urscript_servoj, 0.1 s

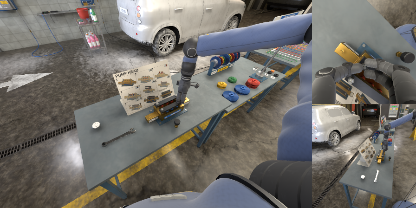R joints 111 54 -122 116 -72 4 6, 670 -353 104, 0 0 -100, -80 60 0, 3, tips 0 -15 159, 15 11 160, -15 11 161. Torso joints 719. Base. Head -15 46. Camera 134 -28 695, 67 -18 -72, -26 -97 0
servoj([1.9429, 0.9360, -2.1284, 2.0270, -1.2482, 0.0766, 0.1114])
rq_move(250)
set_thumb([0.000, -0.015, 0.159])
set_index([0.015, 0.011, 0.160])
set_middle([-0.015, 0.011, 0.161])
set_torso([0.719])
set_base([0.000, 0.000, 0.0000])
set_head([-0.2608, 0.8055])

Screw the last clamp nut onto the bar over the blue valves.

servoj([1.9242, 0.9408, -2.1041, 2.0267, -1.2633, 0.0700, 0.5465])
rq_move(255)
set_thumb([0.000, -0.009, 0.156])
set_index([0.015, 0.007, 0.158])
set_middle([-0.015, 0.005, 0.158])
set_base([0.000, 0.000, -0.0001])
